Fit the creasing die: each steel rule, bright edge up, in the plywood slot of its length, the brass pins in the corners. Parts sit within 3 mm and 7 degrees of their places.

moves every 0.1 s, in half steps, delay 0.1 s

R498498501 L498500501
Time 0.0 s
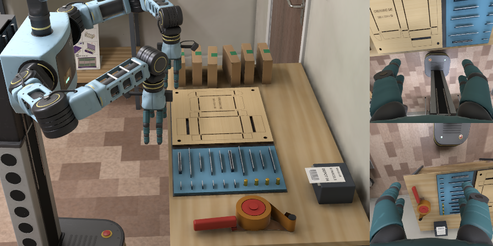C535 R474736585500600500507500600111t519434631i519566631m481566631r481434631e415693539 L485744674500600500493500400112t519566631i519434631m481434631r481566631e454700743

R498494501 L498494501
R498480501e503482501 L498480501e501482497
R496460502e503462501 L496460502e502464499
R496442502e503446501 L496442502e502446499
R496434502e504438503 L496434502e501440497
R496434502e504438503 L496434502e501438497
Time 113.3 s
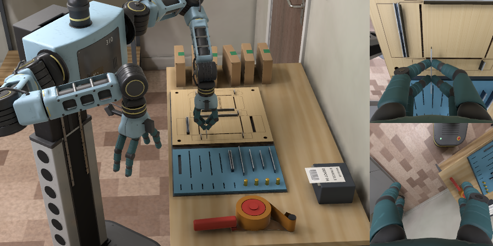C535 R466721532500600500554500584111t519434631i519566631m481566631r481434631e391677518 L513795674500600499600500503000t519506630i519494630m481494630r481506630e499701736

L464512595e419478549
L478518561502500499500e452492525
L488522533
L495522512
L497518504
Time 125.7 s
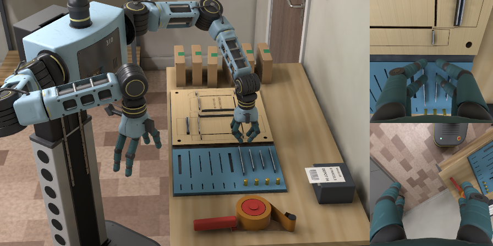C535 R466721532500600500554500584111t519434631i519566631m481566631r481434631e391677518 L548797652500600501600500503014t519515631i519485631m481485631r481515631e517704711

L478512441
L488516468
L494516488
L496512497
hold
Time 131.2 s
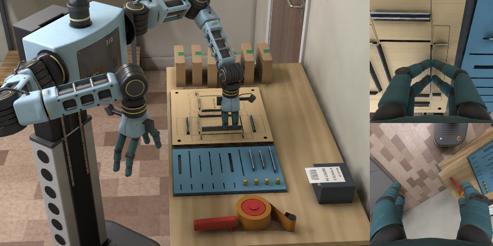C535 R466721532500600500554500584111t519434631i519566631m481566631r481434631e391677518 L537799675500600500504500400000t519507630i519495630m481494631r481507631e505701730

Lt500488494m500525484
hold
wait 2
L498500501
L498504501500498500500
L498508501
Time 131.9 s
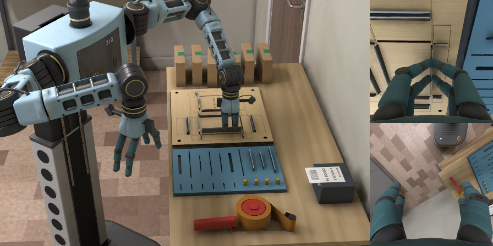C535 R466721532500600500554500584111t519434631i519566631m481566631r481434631e391677518 L536800675500600500504500400000t519507630i519495630m481494631r481507631e505701730

L498510501
L498512501
L498512501
L498512501
L498512501
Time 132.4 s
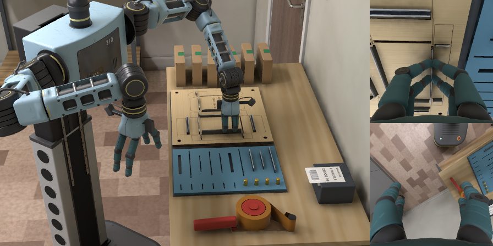C535 R466721532500600500554500584111t519434631i519566631m481566631r481434631e391677518 L537803675500600500505500400000t519507630i519495630m481494631r481507631e506702729

hold
hold
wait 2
L497500499t500491496i500517490m500520488r500482490
L497502499t500497499i500506497m500507497r500494497
Lt500501500i500499500m500499500r500501500
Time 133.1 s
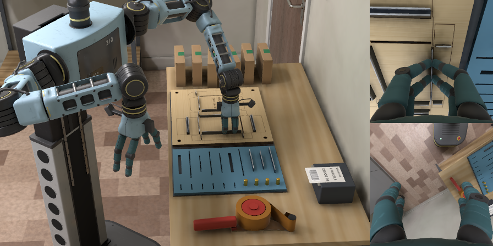C535 R466721532500600500554500584111t519434631i519566631m481566631r481434631e391677518 L536804675500600500505500400000t519507630i519495630m481494631r481507631e507703728

L498498501t500503500i500497500m500497500r500503500
L500482500500498500500t500505500i500495500m500495500r500505500
L500466496500496500500t500507500i500492500m500491500r500507500
L505460484500482500500t500504501m500493500r500505500
L510466472500468500500
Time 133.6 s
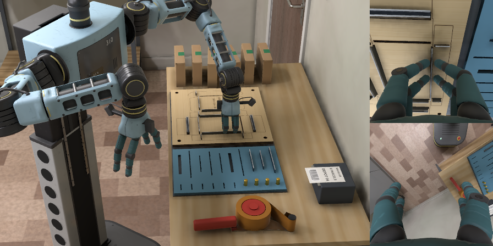C535 R466721532500600500554500584111t519434631i519566631m481566631r481434631e391677518 L537803675500600500505500400007t519513630i519490630m481489631r481512631e506702729

L514476461500456500500m500499500e524492472
L517484455500450500500e527496466
L517490455500448500500
L517494455500448500500
L517496455500448500500
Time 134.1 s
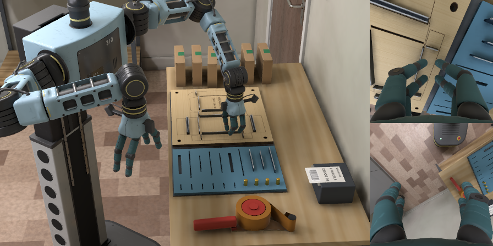C535 R466721532500600500554500584111t519434631i519566631m481566631r481434631e391677518 L540798667500600500536500407013t519515631i519485631m481485631r481515631e509701725

L517498455500448500500
L517498455500448500500
L517498455500448500500
L517498455499448498500
L517498455499448498500
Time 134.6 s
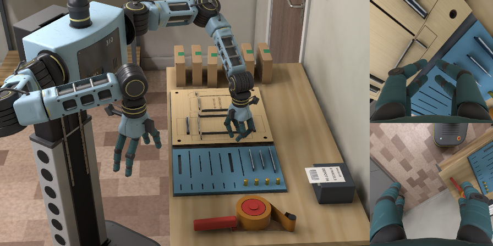C535 R466721532500600500554500584111t519434631i519566631m481566631r481434631e391677518 L544797657499600500567501426013t519515631i519485631m481485631r481515631e514703717

L517498455499448498500
L517498455500448500500
L517498455500448500500
L519498454500448500500
L517500455500448500500e516504449
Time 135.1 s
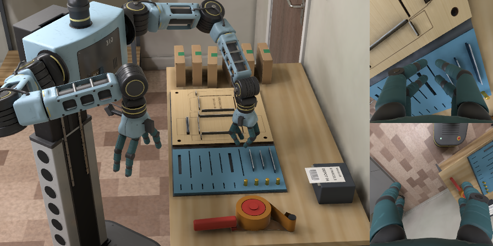C535 R466721532500600500554500584111t519434631i519566631m481566631r481434631e391677518 L548797648500600500589500455013t519515631i519485631m481485631r481515631e517704709

L517500455499450498500
L517500455499450498500
L518500457499450498500
L515506460500454500500
L513510468500462500500
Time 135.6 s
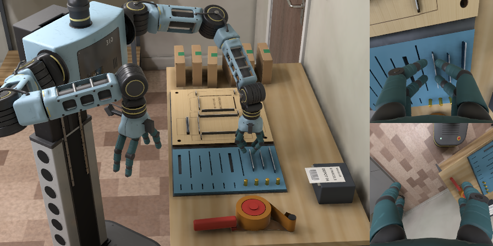C535 R466721532500600500554500584111t519434631i519566631m481566631r481434631e391677518 L552798639500600500599500489013t519515631i519485631m481485631r481515631e520706699

L507516478500474500500
L503516489
L501512497
hold
hold
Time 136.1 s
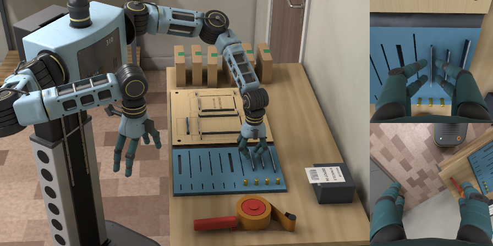C535 R466721532500600500554500584111t519434631i519566631m481566631r481434631e391677518 L553801635499600500600500504013t519515631i519485631m481485631r481515631e521708694

hold
hold
L498506501
L498514501t500495500i500504500m500505500r500495500
L496518502
L498520501t500495500m500505500r500495500
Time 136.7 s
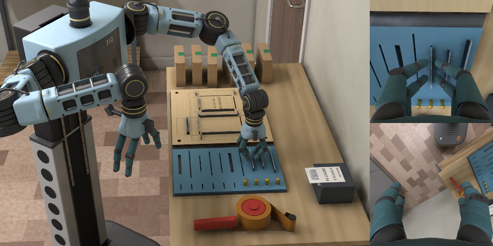C535 R466721532500600500554500584111t519434631i519566631m481566631r481434631e391677518 L553802635500600500600500504010t519512631i519486631m481487631r481513631e521709693

L498516501t500495500i500504500m500505500r500495500
L498512501t500495500i500504500m500505500r500495500
Lt500495500m500505500r500495500
Lt500501500i500504501m500501500r500496500
Lt500497499i500503499m500505498r500496498
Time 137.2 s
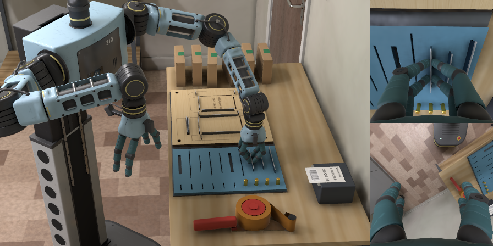C535 R466721532500600500554500584111t519434631i519566631m481566631r481434631e391677518 L553805635500600500600500504000t519507632i519491631m481492632r481507631e520710692

Lt500490495i500512494m500515492r500487493
L498498501t500484492i500521488m500524487r500478487
L498494501t500483490i500523486m500526484r500476485
L498480501t500484491
L497464504m500525485r500477486
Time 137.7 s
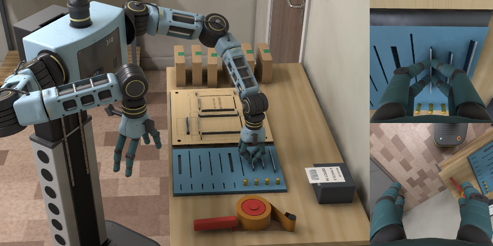C535 R466721532500600500554500584111t519434631i519566631m481566631r481434631e391677518 L553805635500600500600500504000t519505630i519493630m481493631r481505630e520710692

L497450520
L496444540
L492454576
L490468607500500500500
L489484630
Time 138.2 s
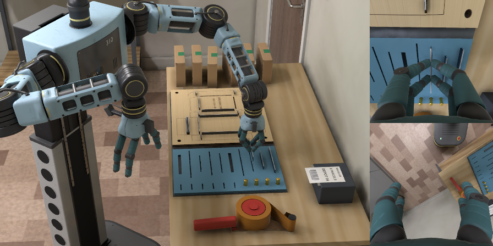C535 R466721532500600500554500584111t519434631i519566631m481566631r481434631e391677518 L553796640500600500600500504000t519505630i519493630m481493631r481506630e520705700

L489492639
L486498642
L486500642
L487500640
L487502635
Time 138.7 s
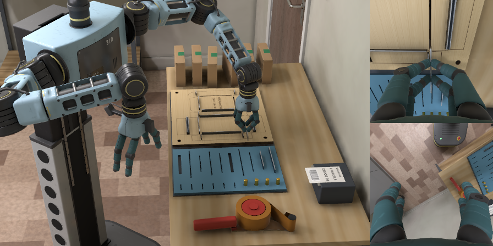C535 R466721532500600500554500584111t519434631i519566631m481566631r481434631e391677518 L551795670500600500600500504000t519505630i519493630m481493631r481505630e511702722

L489506618
L491512595
L493518560
L496522531
L497522511
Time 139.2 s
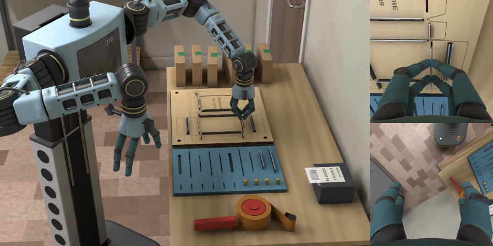C535 R466720532500600500554500584111t519434631i519566631m481566631r481434631e391677518 L549797690500600500600500504000t519505630i519493630m481493631r481505630e502700734

L497518504
hold
hold
hold
hold
L499502498500502500500
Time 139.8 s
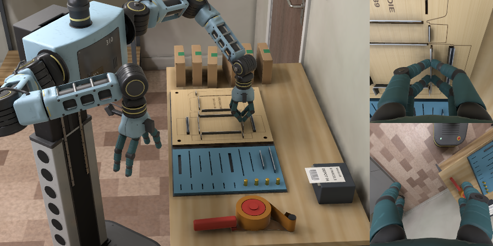C535 R466721532500600500554500584111t519434631i519566631m481566631r481434631e391677518 L549800691500600500600500504000t519505630i519493630m481493631r481505630e502701733

L499506498
L499510498t500486492i500523486
L497510499
L497512499
L497512499
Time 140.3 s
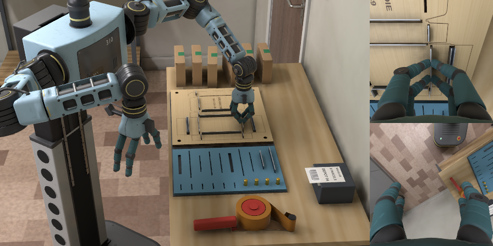C535 R466721532500600500554500584111t519434631i519566631m481566631r481434631e391677518 L549802691500600500600500503000t519505630i519493630m481493631r481506630e503702732

L497514499
L498512501
hold
hold
hold
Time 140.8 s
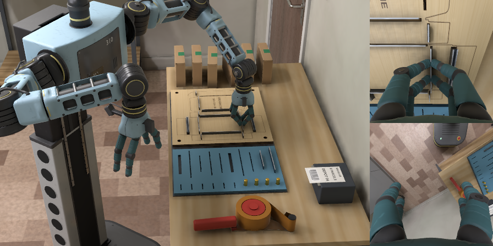C535 R466721532500600500554500584111t519434631i519566631m481566631r481434631e391677518 L549804691500600500600500503000t519505630i519493630m481493631r481506630e504702731

hold
L497500499t500493497i500512494m500513494r500488494
L497502499t500501500i500501500m500501500r500501500
Lt500502500i500498500m500498500r500502500
L497498499t500504500i500496500m500496500r500504500
L497484499t500507500i500493500m500492500r500507500
L499468494t500507500i500492500m500492500r500507500
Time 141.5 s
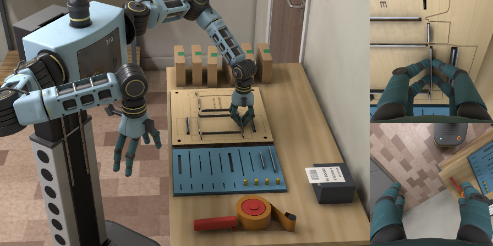C535 R466721532500600500554500584111t519434631i519566631m481566631r481434631e391677518 L549805691500600500600500503003t519509631i519490631m481491631r481509631e504703731

L507458465i500496500m500495500r500505500
L514458432e529494469
L522470396
L529482374
L530492363
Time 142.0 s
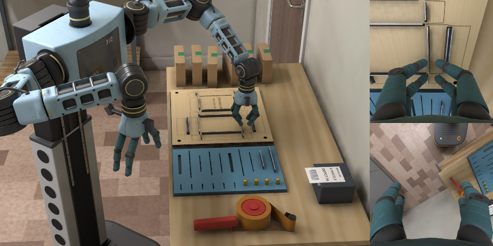C535 R466720532500600500554500584111t519434631i519566631m481566631r481434631e391677518 L552798680500600500600500503014t519515631i519485631m481485631r481515631e506701728

L529496356
L529498356
L529498356
L529498361499498498500
L526502372
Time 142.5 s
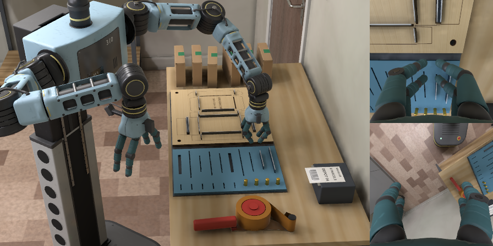C535 R466721532500600500554500584111t519434631i519566631m481566631r481434631e391677518 L559798651499600500600501503014t519515631i519485631m481485631r481515631e518705708

L519506398
L512512428
L507516461
L502516483
hold
